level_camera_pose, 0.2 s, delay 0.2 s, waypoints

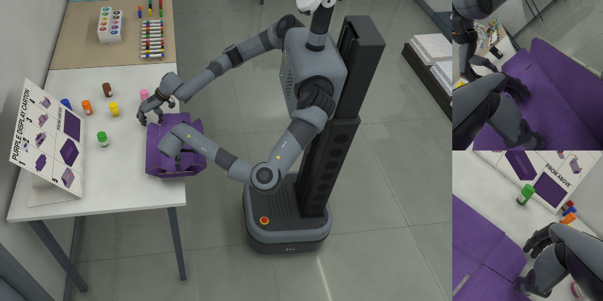R -299 1162 1156, 1 100 0, -99 1 -11, 47, tips 17 15 123, 26 78 125, 6 78 124, -15 79 121. L -174 1171 963, -2 100 1, 14 1 -99, 74, tips 17 -1 124, 28 -91 125, 6 -92 125, -17 -91 121. Base. Camera 1989, 1 76 65, 100 -2 0
R425790539501600500401501489047t500500500i500500500m500500500r500500500 L456793491498600501514501401074t500500500i500500500m500500500r500500500 B500500500

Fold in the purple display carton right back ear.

R438791540501600500401501487047m500501500 L457796490499600504513504401056t500489501i500506501m500504500
